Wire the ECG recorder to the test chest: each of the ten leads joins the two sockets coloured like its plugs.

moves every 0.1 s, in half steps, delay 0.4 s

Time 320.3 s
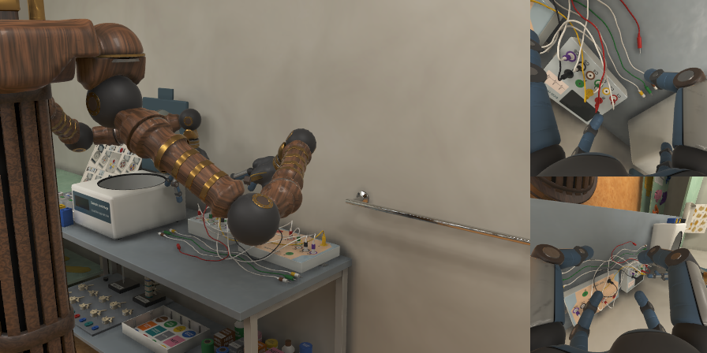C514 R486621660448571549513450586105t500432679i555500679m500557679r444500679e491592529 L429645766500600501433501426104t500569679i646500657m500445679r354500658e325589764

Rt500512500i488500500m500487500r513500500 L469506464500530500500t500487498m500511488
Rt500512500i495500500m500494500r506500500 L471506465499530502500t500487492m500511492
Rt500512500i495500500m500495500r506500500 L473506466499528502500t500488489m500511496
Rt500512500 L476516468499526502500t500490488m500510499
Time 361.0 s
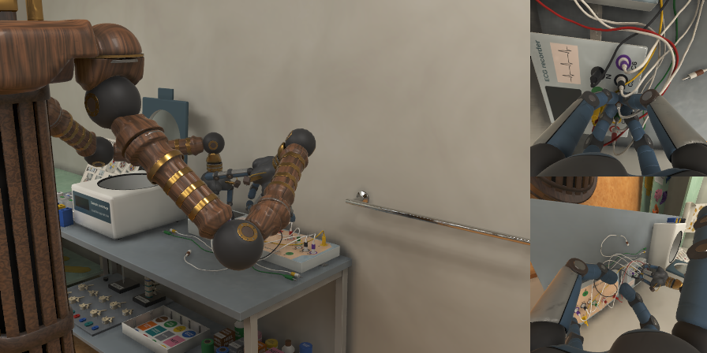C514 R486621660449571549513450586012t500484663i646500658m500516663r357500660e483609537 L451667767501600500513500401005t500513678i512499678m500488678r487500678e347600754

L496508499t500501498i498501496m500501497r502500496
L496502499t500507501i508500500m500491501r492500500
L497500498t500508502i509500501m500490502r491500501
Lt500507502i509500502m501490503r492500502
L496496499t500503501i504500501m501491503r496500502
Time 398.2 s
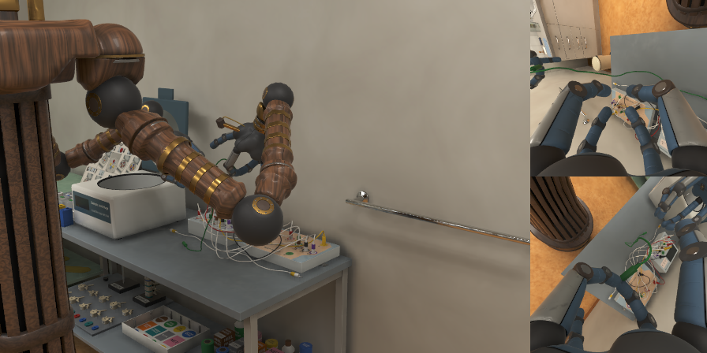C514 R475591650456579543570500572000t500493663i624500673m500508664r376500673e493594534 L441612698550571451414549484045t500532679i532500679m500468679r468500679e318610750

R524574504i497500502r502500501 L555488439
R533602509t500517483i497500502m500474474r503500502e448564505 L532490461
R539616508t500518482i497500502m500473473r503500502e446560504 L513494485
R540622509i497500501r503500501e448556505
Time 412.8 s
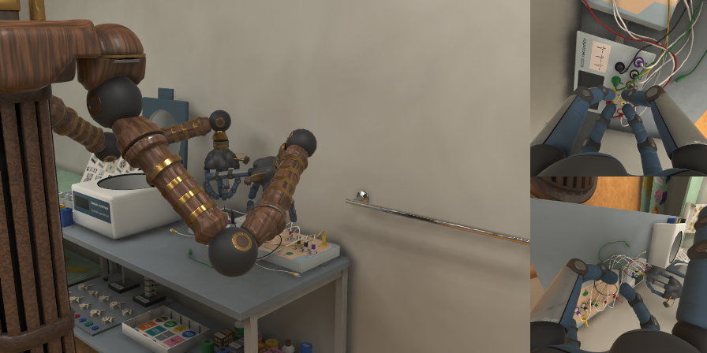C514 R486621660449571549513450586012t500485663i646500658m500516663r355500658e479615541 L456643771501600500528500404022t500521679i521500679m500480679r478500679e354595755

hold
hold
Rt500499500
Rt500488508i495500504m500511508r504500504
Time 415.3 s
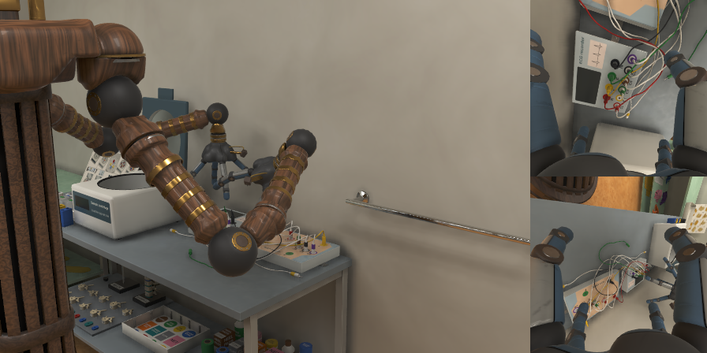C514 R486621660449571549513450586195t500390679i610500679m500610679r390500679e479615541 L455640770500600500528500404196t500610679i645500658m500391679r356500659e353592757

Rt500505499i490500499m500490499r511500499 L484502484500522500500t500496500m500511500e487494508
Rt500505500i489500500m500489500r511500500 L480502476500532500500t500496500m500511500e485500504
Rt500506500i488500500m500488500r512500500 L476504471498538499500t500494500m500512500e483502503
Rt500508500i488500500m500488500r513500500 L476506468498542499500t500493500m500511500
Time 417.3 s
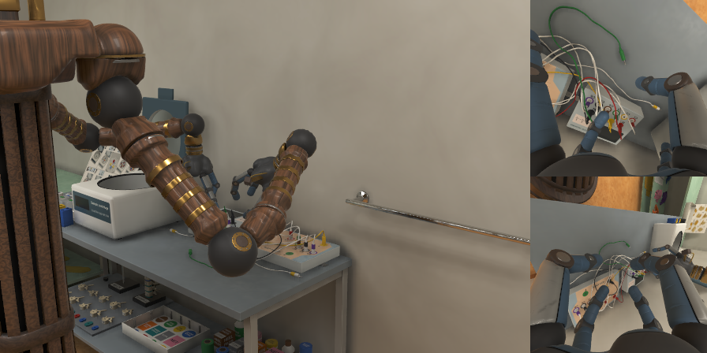C514 R486621660449571549513450586066t500452679i537500679m500538679r463500679e479615542 L435646741501600500412501453067t500549679i646500658m500463668r354500657e333588764

Rt500502500i499500500m500499500r501500500 L487554484499522502500t500490494m500511500
Rt500501501 L491570489498512499500t500492497m500506499
Ri505500502 L493580495500506500500t500495499m500504499e492530484
L497584498500502500500t500496500e497528483
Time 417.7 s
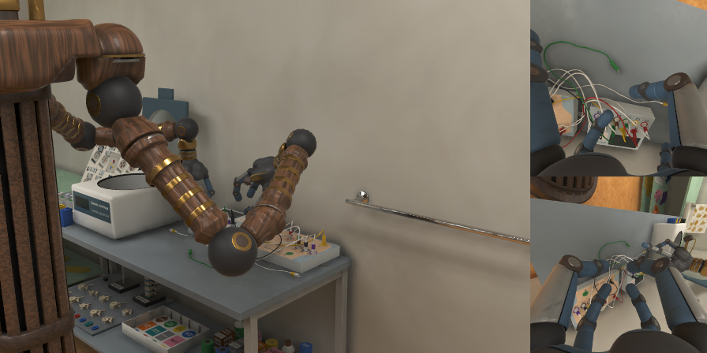C514 R486621660449571549513450586044t500466678i530500678m500530678r470500678e479615542 L430651735500600500402500480038t500534666i646500658m500476664r354500657e330588764

Rm500501500 L498576499t500496500e500528483
L497562500t500495500e499526484
L497542500t500495500e500518490
L498522499t500495500
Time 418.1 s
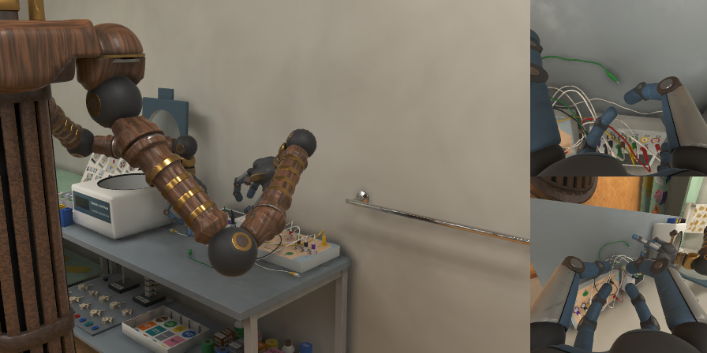C514 R486621660449571549513450586045t500467679i532500679m500532679r468500679e479615542 L429668734500600500401500487022t500525663i646500658m500484663r354500657e329594761

L498508499t500499500
Lt500496497i497500502m500508495r502500502
Lt500497500i501500500m500500501r499500500
Lt500495497i498500502m500506496r502500502
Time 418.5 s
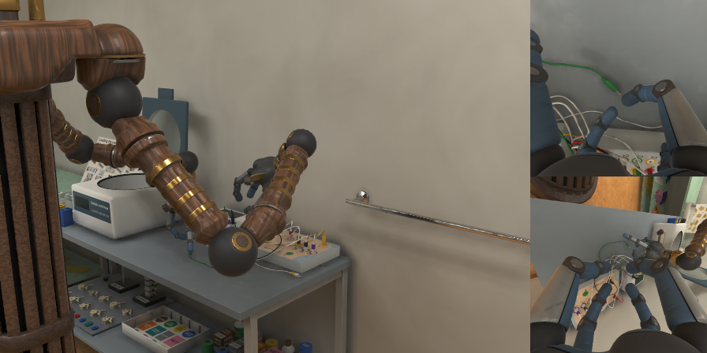C514 R486621660449571549513450586045t500467679i532500679m500532679r468500679e479615542 L429678734500600500401500487015t500519663i646500658m500484663r354500657e328599758

Lt500500501i502500499m500496502r499500500
L497500498i501500499
L495504497
L496512499
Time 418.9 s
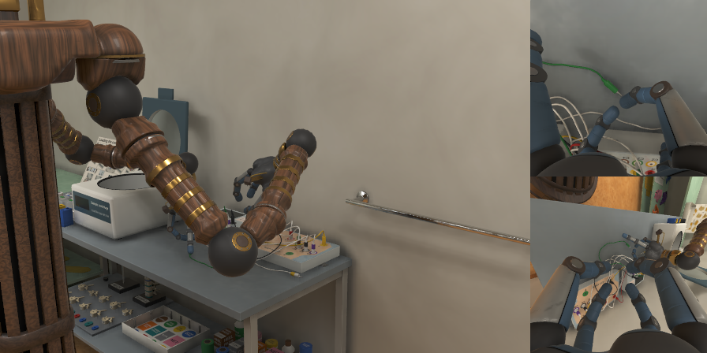C514 R486621660449571549513450586045t500467679i532500679m500532679r468500679e479615542 L430679734500600500401500487008t500515662i645500658m500487661r354500658e328599758

L497524500
L498530499
L498532499
L498526499
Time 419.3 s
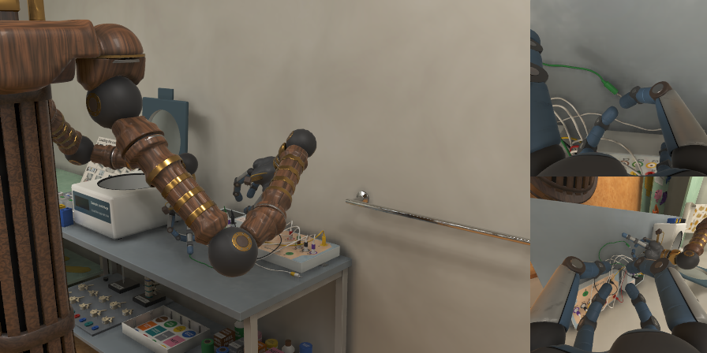C514 R486621660449571549513450586045t500467679i532500679m500532679r468500679e479615542 L429680733500600500401500487012t500516662i646500658m500484662r354500658e328599758

L497516500
hold
hold
hold
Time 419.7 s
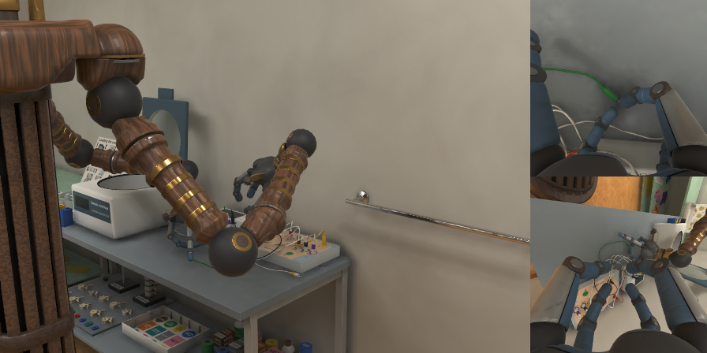C514 R486621660449571549513450586045t500467679i532500679m500532679r468500679e479615542 L429687733500600500401500487012t500516662i646500657m500484662r354500658e328602756

Lt500496501m500504501
hold
Lt500495500m500505500
Lt500495500m500506500
Lt500495500m500506500
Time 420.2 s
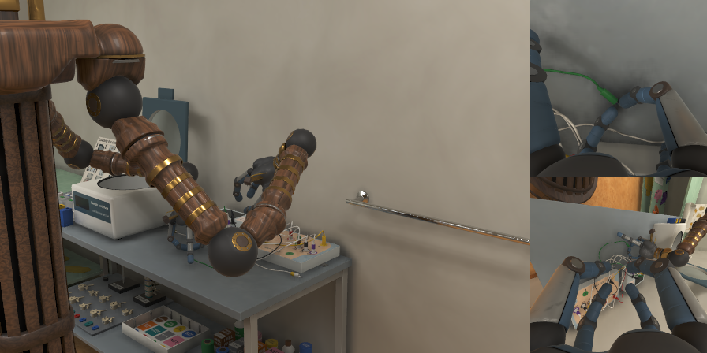C514 R486621660449571549513450586045t500467679i532500679m500532679r468500679e479615542 L429687733500600500401500487011t500515663i646500657m500485663r354500658e328603756

Lt500495500m500506500
Lt500499499m500502499
Lt500495495i498500502m500508493r502500502
Lt500488489i494500505m500518483r507500506
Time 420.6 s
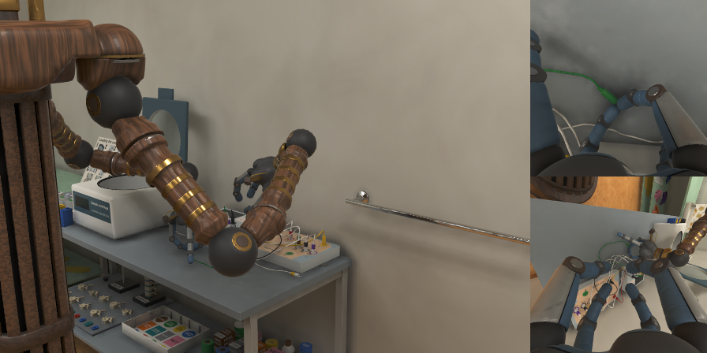C514 R486621660449571549513450586045t500467679i532500679m500532679r468500679e479615542 L429687733500600500401500487000t500509663i646500657m500491664r354500658e328602756

Lt500482483i492500506m500526474
R495496504 Lt500481482i492500506m500527473r508500506
R491494509 Li492500506r508500506
R482488529 L498492499i492500505r508500506
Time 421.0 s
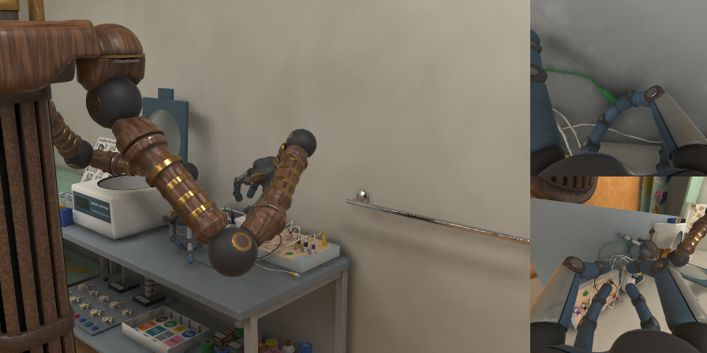C514 R486621660449571549513450586045t500467679i532500679m500532679r468500679e479615542 L429687733500600500401500486000t500508664i644500659m500492664r356500660e328602756

R469480554 L498484499i492500505r508500505
R456472579 L497468500i492500505r508500505e501486508
R447466600 L497452500498498499500i493500504r508500505e501480513
R445462603 L503438495493492495500i493500504r508500505e495484511
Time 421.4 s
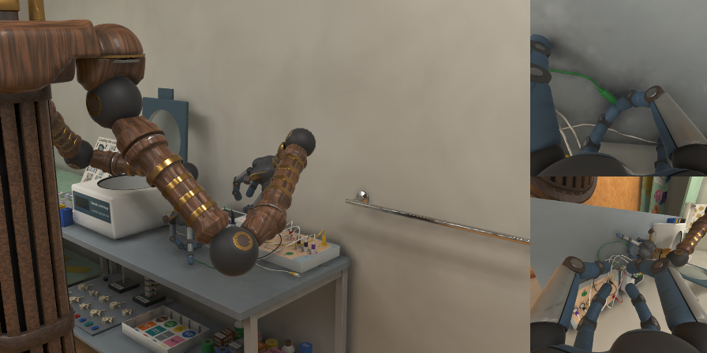C514 R485620663449571549513450586045t500467679i532500679m500532679r468500679e480615544 L429687733500600500401500486000t500508663i633500667m500492664r366500667e328602756

R448464595 L509426487484486491500i493500504r507500504e489494505
R459472572 L518418478473478486500e479510495
R473482542 L526418470464468482500i494500503e473528483
R486490520 L532420461456462479500e469542471
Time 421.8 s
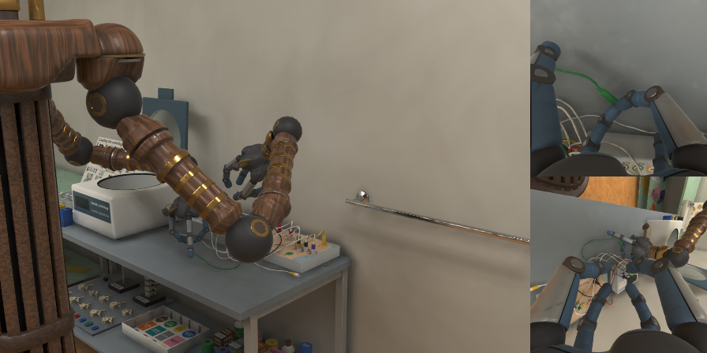C514 R475613683448571548512451586045t500467679i532500679m500532679r468500679e490611559 L430677733502600498401501484000t500508663i624500672m500492664r376500674e327599758

R495496507 L536424457453460477500e466552459
R497500500 L537426458451458475500e467560450
L536430459451458475500e468564441
R492508504 L530438465459464478500
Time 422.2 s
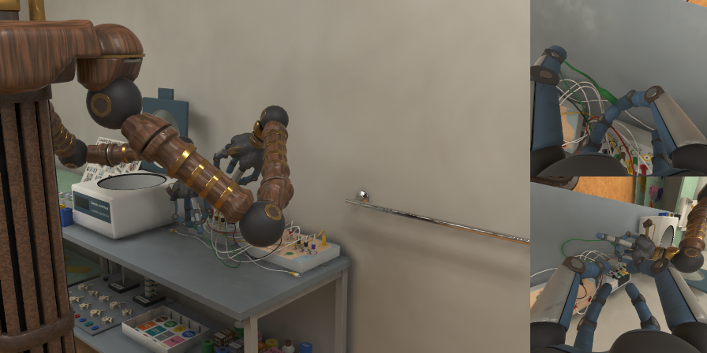C514 R468609694449571548512451586045t500467679i532500679m500532679r468500679e495608569 L436659726517595475408507461000t500508663i617500676m500492664r380500676e321604755

R484520513 L524452470467472481500
R471536524 L517470480478482487500
R461548534 L507484490489490492500
R455556539e482524526 L501494496
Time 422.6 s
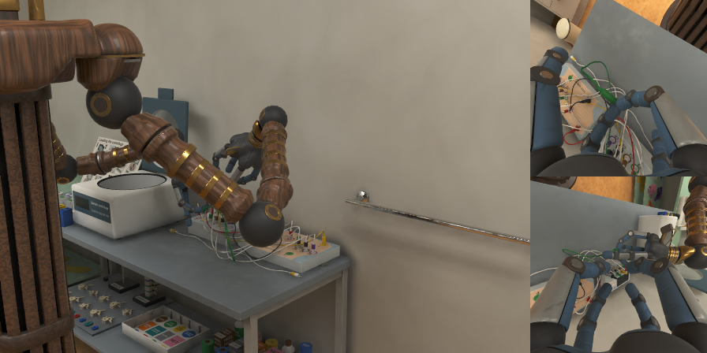C514 R468610695449571549513450586045t500467679i532500679m500532679r468500679e494609569 L445644717543578455425503434000t500508663i617500676m500492664r380500676e314616743

R453560543 L500498497498500499500
R459554537
R464544531
R475530519
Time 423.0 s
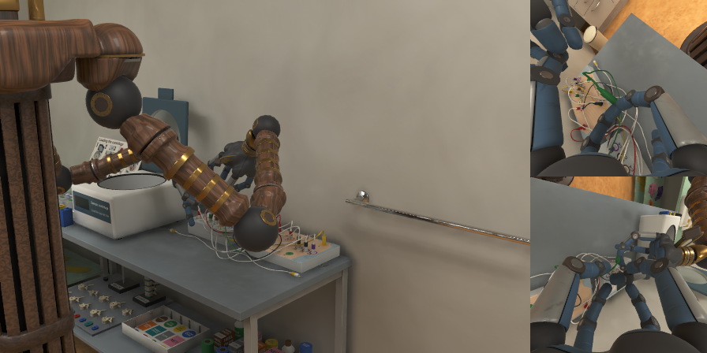C514 R459622703448571548512450586045t500467679i532500679m500532679r468500679e490614573 L447639714552570451431500427000t500508663i617500676m500492664r380500676e312622737

R486516510
R493504503
R498500499
hold
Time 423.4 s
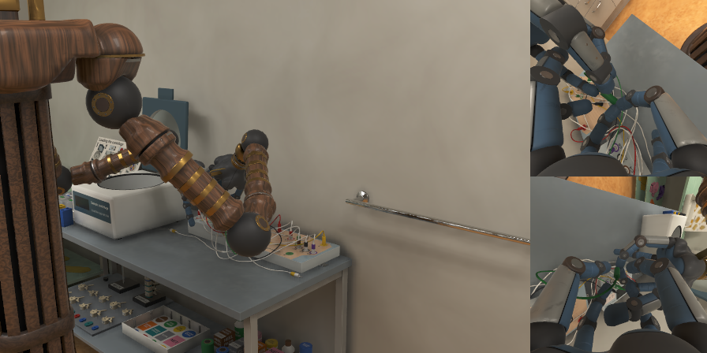C514 R453630709448571548513450586045t500467679i532500679m500532679r468500679e486619578 L448639714552570451431500428000t500508663i617500676m500492664r380500676e312622738

hold
hold
hold
hold
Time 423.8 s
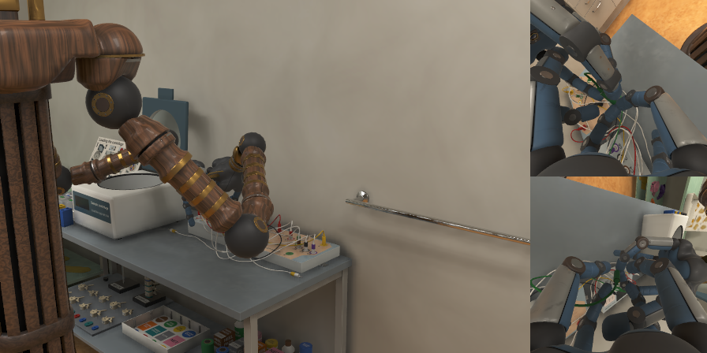C514 R452631710449571549513450586045t500467679i532500679m500532679r468500679e486619578 L448639714552570451431500428000t500508663i617500676m500492664r380500676e312622738

L500500497
R500498497
hold
hold
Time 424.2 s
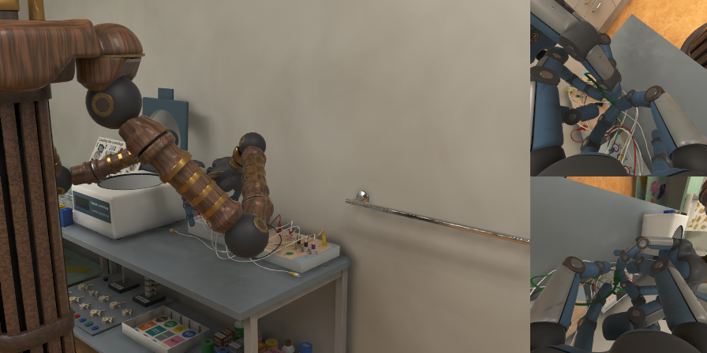C514 R452631710449571549513450586045t500467679i532500679m500532679r468500679e486619578 L448639714552570451431500428000t500508663i617500676m500492664r380500676e312622738

hold
R498500499t500504500i497500500m500497500r503500500
R498502499t500506500i495500500m500495500r505500500
R498504499501502498500t500506500i495500500m500495500r505500500
R500504500t500506500i494500500m500494500r506500500
R500502497501502498500t500506500i494500500m500494500r506500500
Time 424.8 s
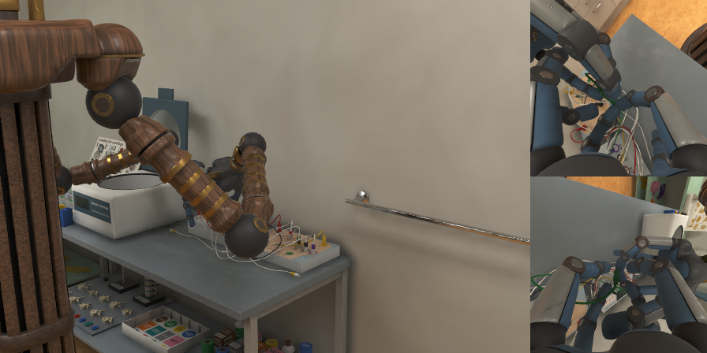C514 R453631710449571549513450586045t500468679i532500679m500532679r468500679e486619578 L448639714552570451431500428000t500508663i617500676m500492664r380500676e313622737

Rt500506500i494500500m500494500r506500500
Rt500506500i494500500m500494500r506500500
Rt500506500i494500500m500494500r506500500
Rt500506499i494500499m500494499r506500499
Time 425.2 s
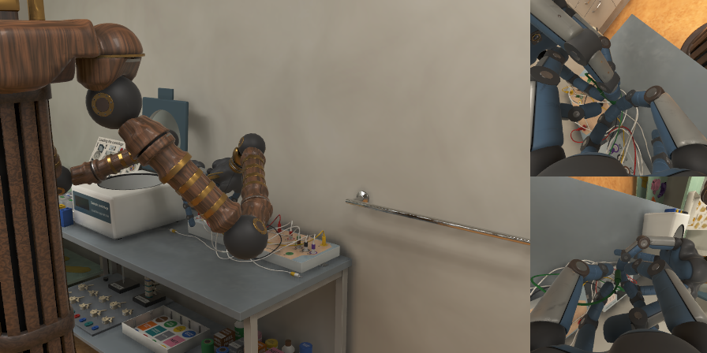C514 R453632710450571550513450585031t500476679i526500679m500526679r474500679e485620577 L448639714552570451431500428000t500508663i617500676m500492664r380500676e313622737

Rt500506499i494500499m500493499r506500499
Rt500506500i494500500m500494500r506500500 Lt500481481i499500501m500527474r502500500
Rt500500499i495500500m500495500r505500500
Rt500507495i490500494m500489494r510500494 Lr502500501
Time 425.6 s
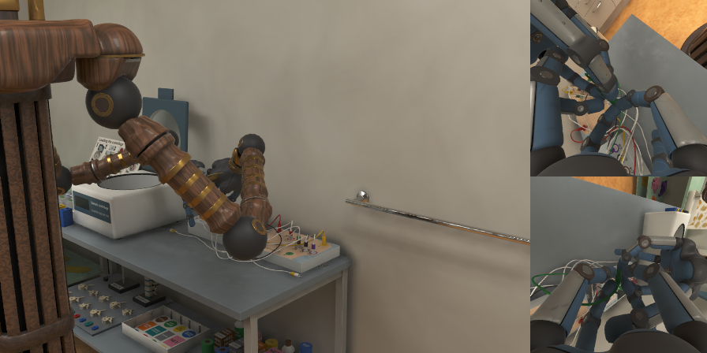C514 R453632710450571550513449585016t500483679i519500680m500519680r481500680e484620577 L448639714552570451431500428000t500508663i617500676m500492664r380500676e313622737

R497500500t500522485i470500478m500469477r530500478 Lr502500501
Rt500534474i455500459m500455459r544501459
Rt500537471i452500454m500452454r548501454
Ri453500455r547501455
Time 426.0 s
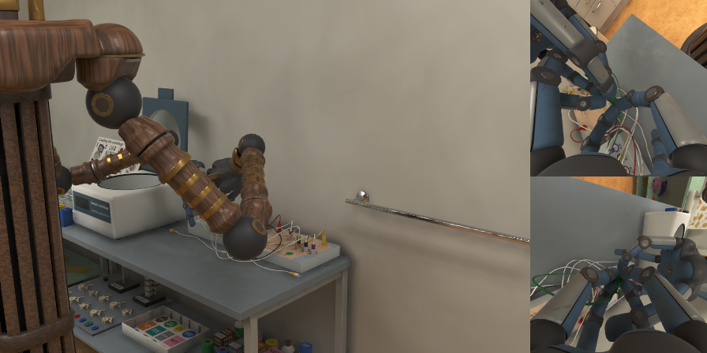C514 R453632709450571550513449585010t500485680i515500680m500515680r486500680e485620577 L448639714552570451431500428000t500508663i616500677m500492664r383500676e313622737

Rt500535472r546501456
hold
hold
Lt500490491m500515488
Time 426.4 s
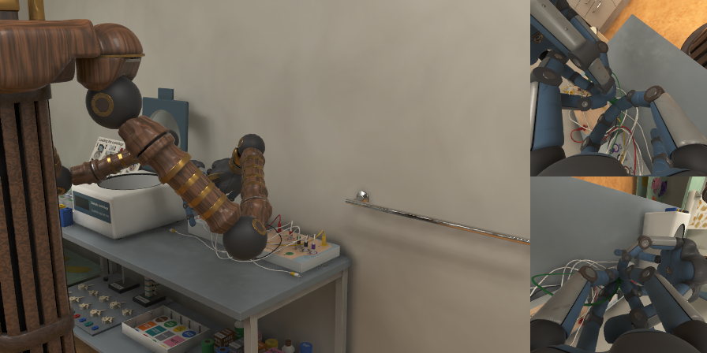C514 R453632710450571550513449585005t500488678i513500678m500513678r488500678e484620577 L448639714552570451431500427000t500508663i616500677m500492664r384500677e313622737

Lt500500501m500501500
Lt500501500m500499500
Lt500502500m500498500
Lt500503500m500497500
Lt500503500m500497500
Lt500506500i513500494m500492500r487500494
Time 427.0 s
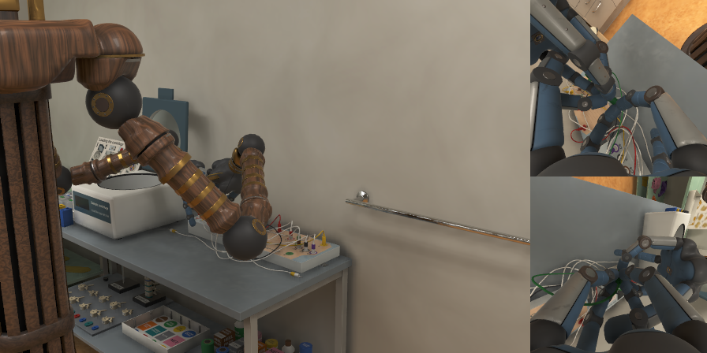C514 R453632710450571550513449585005t500488678i513500678m500513678r488500678e484620577 L448639714552570451431500428000t500508664i616500677m500492664r384500677e313622737

Lt500505499i517500491m500494499r481500489
Li521500487r482500489
Li516500488m500499500r486500490
Lr488500491
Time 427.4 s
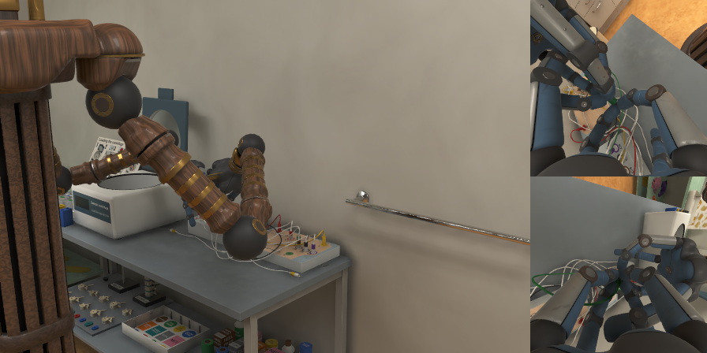C514 R453632710450571550513449585005t500488678i513500678m500513678r488500678e485620577 L448639714552570451431500428003t500511664i616500677m500489664r384500677e313622737

Li505500496r491500493
Li507500494
L497500500i508500493r498500498
L493504503i508500493r499500499
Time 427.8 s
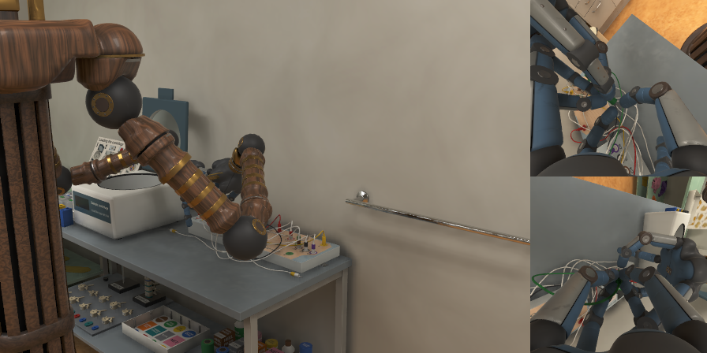C514 R453632710450571550513449585005t500488678i513500678m500513678r488500678e485620577 L448639714552570451431500428012t500516663i637500665m500484663r362500664e313622737

L488508506i509500492
R503500492 L482504515i509500492r497500497
R512498486 L475496522
R527498475501496498500 L468484529i503500497
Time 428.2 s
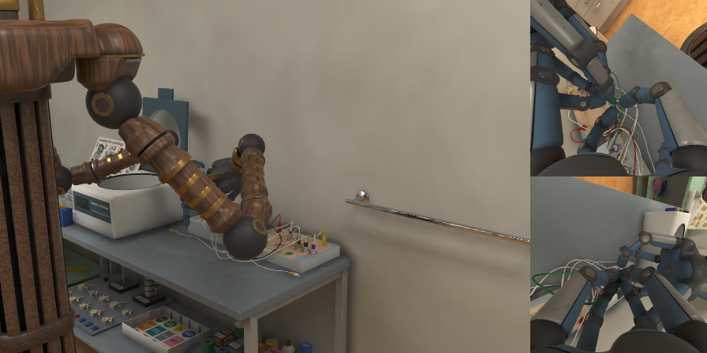C514 R453632710450571550513449585005t500488678i513500678m500513678r488500678e485620577 L447640714551570451431500428012t500516663i638500664m500484663r356500659e312622737

R544500465501492496500e521480478 L460474536i499500500e474482516
R559504465500482490500 L459472534i499500501
R567508474498468482500 L461474531503502500500
R572510485498456474500 L458476529506510495500
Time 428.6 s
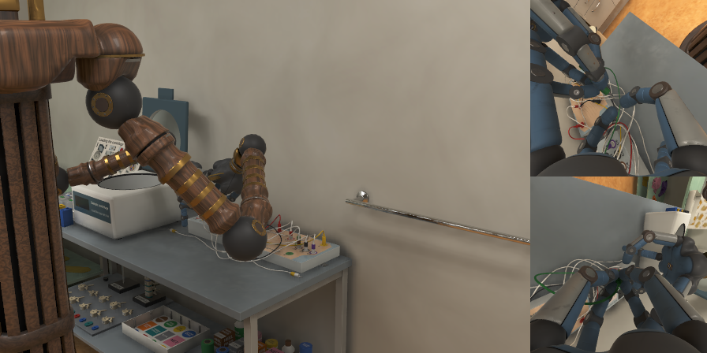C514 R455632708450571550513449585005t500488678i513500678m500513678r488500678e484620575 L443640718552570451431500427012t500516663i647500657m500484663r356500660e308622736

R572512495499448470500 L448476529514520488500
R572512499500444466500 L431470535521530481500
R569512500500442466500e555420554 L411462540527538475500e436474504
R567512498500442466500e549422552 L400458545531544470500e430472499
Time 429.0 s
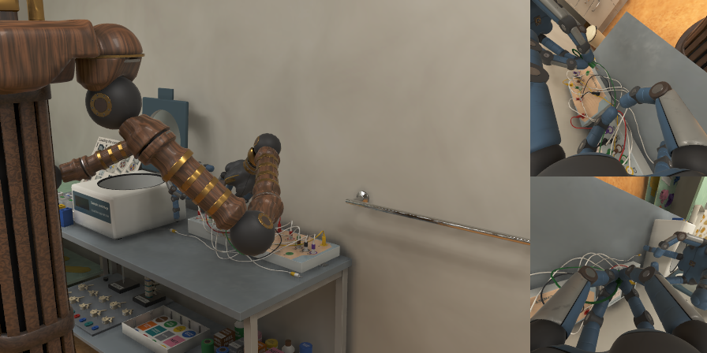C514 R468634701449576541492449586005t500488678i513500678m500513678r488500678e494610575 L435634726552570452430502428012t500516663i647500657m500484663r356500660e301619738

R569512500500444466500t500534473i453499455m501452453r546500456 L398458543531546470500e435476496
R570512498500444466500 L412464538527540475500e446478496
R570514498500444466500 L432472530521530481500e460480498
R570514498501444464500 L456480521514520488500
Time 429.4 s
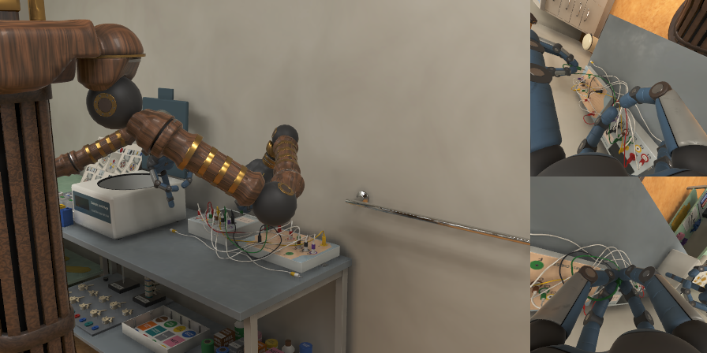C514 R485638701456588520446456572005t500488678i513500678m500513678r488500678e506593585 L418627734552570452418526449012t500516663i646500657m500484663r357500660e287615737

R570516498503444465500t500535472m500453455 L477490508506512495500
R564520496500448468500 L492496501503506500500
R555528495500456473500
R539540496501466478500e503490507 L500498497500500500500
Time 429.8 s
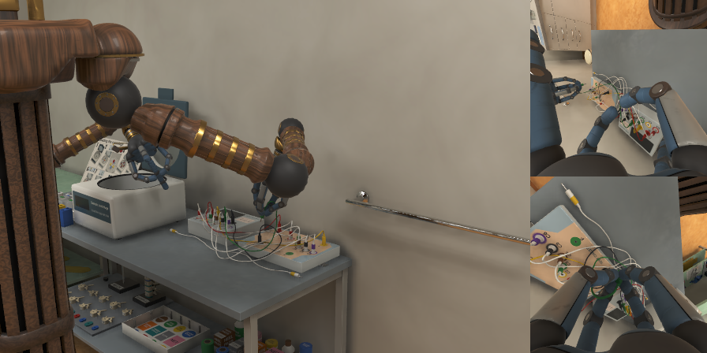C514 R501641700474597505412475540005t500488678i513500678m500513678r488500678e512581593 L401620742552570451415549479012t500516663i646500657m500484663r357500660e277612735

R522554496502480487500e497508505
R510558497502492494500e492518504
R502554497502498497500 L500500497
R500540497
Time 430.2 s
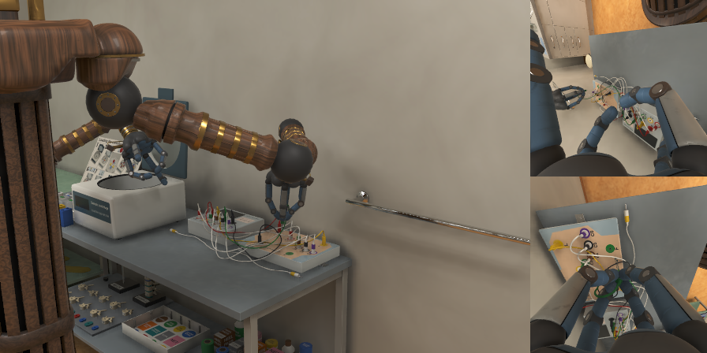C514 R515647700495600499400495505005t500488678i513500678m500513678r488500678e514575596 L399620743551570451415550483012t500516663i646500657m500484663r357500660e276611736

R497524498
R498508499
hold
hold
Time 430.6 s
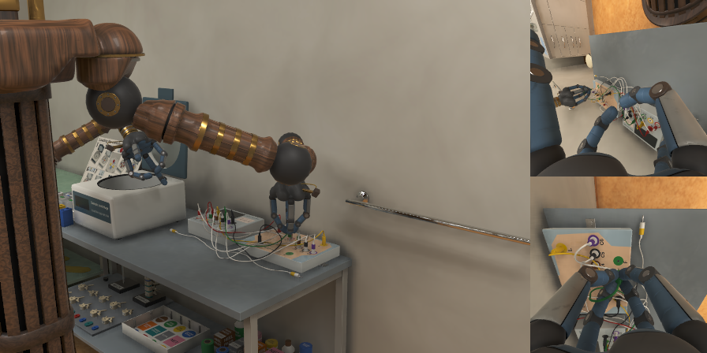C514 R518659700499600500400499498005t500488678i513500678m500513678r488500678e512580596 L399620743551570451415550483012t500516663i646500657m500484663r357500660e276611736

L500498497
hold
hold
R500500497
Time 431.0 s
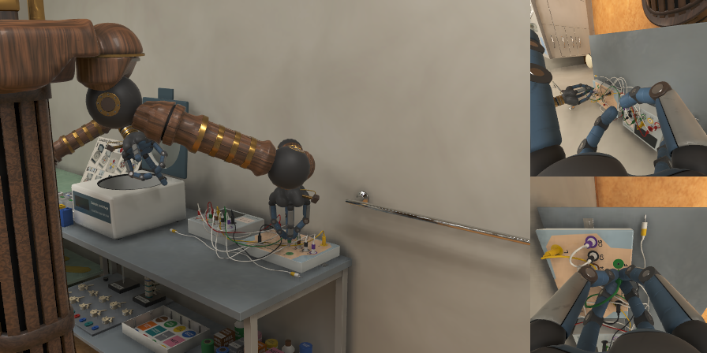C514 R518661700500600500400500498005t500488678i513500678m500513678r488500678e512580596 L399620743551570451415550483012t500516663i646500657m500484663r357500660e276611736

R500502497
R500506497
R500510497
R498514499
R498518499
R500520497
R500518497
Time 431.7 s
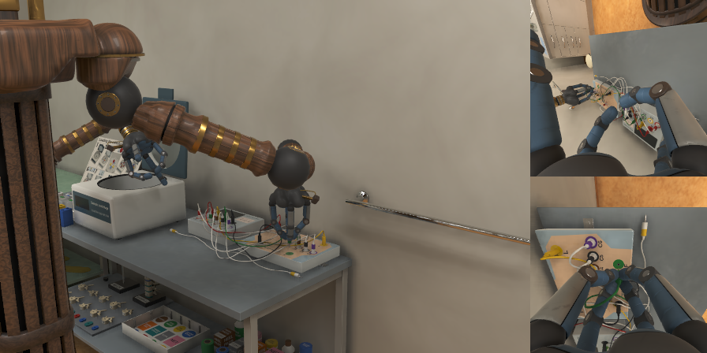C514 R518663700500600500400500498005t500488678i513500678m500513678r488500678e511581595 L399620743551570451415550483012t500516663i646500657m500484663r357500660e276611736

R498516499
R498512499
R500506497
R500504497
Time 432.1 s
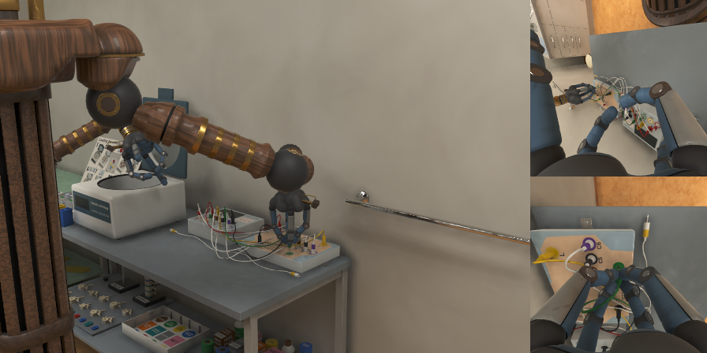C514 R518667700499600500400499498005t500488678i513500678m500513678r488500678e510583596 L399620743551570451415550483012t500516663i646500657m500484663r357500660e276611736

hold
hold
hold
hold
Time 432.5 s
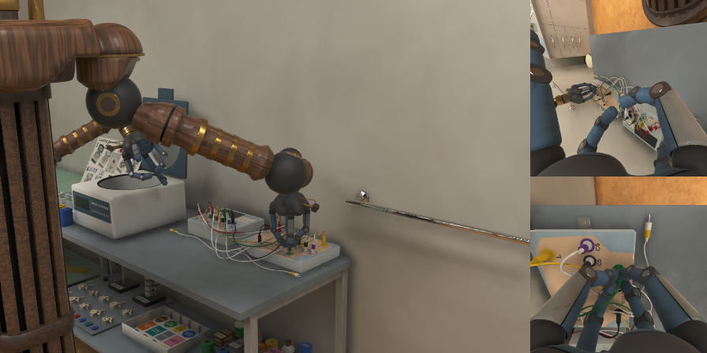C514 R518669700500600500400500498005t500488678i513500678m500513678r488500678e510584596 L399620743551570451415550483012t500516663i646500657m500484663r357500660e276611736

hold
R500502497
R500508497
R500514497
R500520497
R500526497
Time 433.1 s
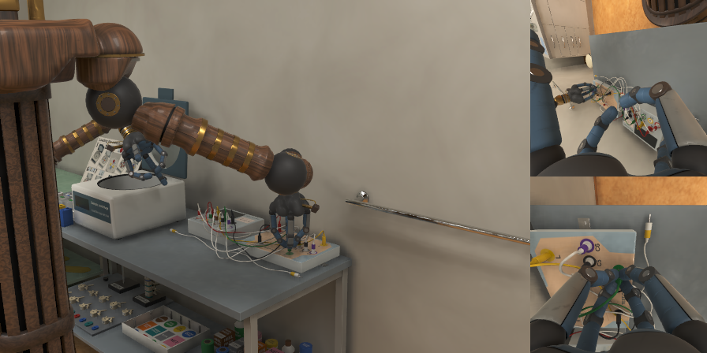C514 R518669700500600500400500498005t500488678i513500678m500513678r488500678e510584596 L399620743551570451415550483012t500516663i646500657m500484663r357500660e276611736

R500526497
R500528497
R500530497
R498530496
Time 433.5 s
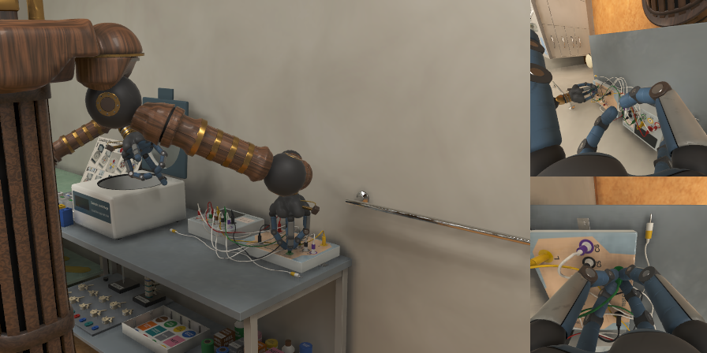C514 R518672700500600500400500498005t500488678i513500678m500513678r488500677e509586596 L399620743551570451415550483012t500516663i646500657m500484663r357500660e276611736

hold
hold
R498530496
hold
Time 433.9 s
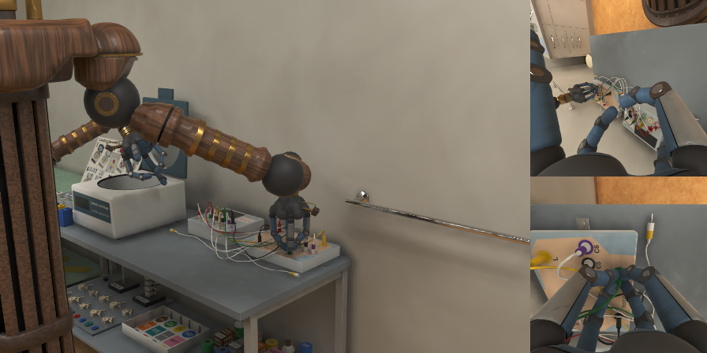C514 R518672700500600501400500498005t500488677i513500677m500513678r488500677e509586597 L399620743552570451415550483012t500516663i646500657m500484663r357500660e277611736

Rt500534473i454500457m500453456r546500457
R498522496t500525481i464500470m500463470r536500470
R498514496t500507494i487500490m500486490r512500490
R498506496t500493501i505500500m500505500r494500501e503496507
R498500496t500491502i508500502m500508502r491500502
R500498497500500500500t500491503i508500503m500509503r491500503
Rt500495501m500506502
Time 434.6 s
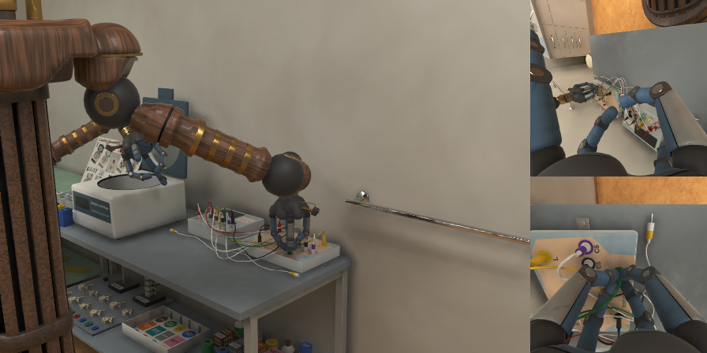C514 R518672700500600500400500498006t500488677i513500677m500513678r488500677e509586597 L399620743552570451415550483012t500516663i646500657m500484663r357500660e277611736

R498494496t500499500i501500500m500501500r498500500
R498490496t500501500
R500472497i499500500r501500500
R500450500
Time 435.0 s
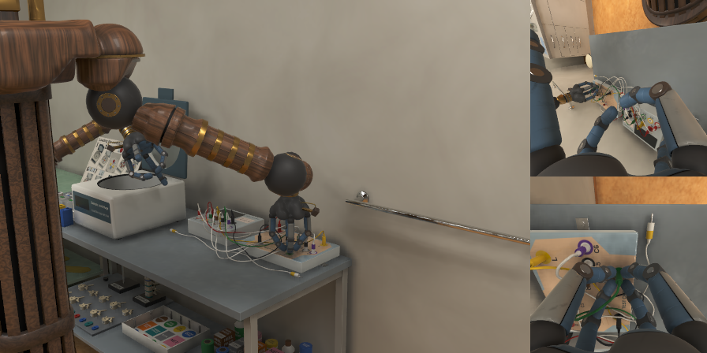C514 R518672700500600500400500498023t500478679i521500679m500521679r479500679e510585597 L399620743551570451415550483012t500516663i646500657m500484663r357500660e276611736

R500426500
R500412497
R500416497e517458504
R500430497
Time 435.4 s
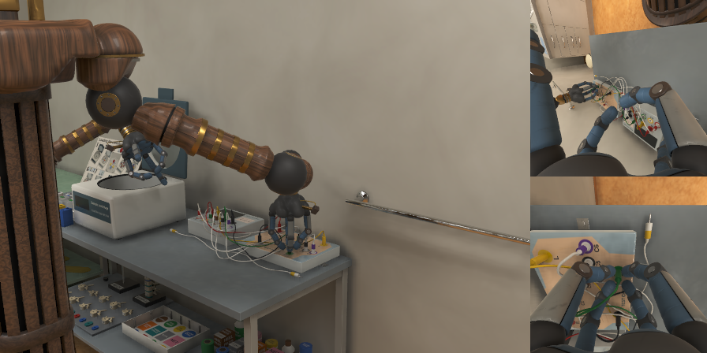C514 R518668700500600500400500498023t500479679i521500679m500521679r479500679e511583596 L399620743551570451415550483012t500516663i646500657m500484663r357500660e276611736

R498456499
R498478499
hold
R501498498
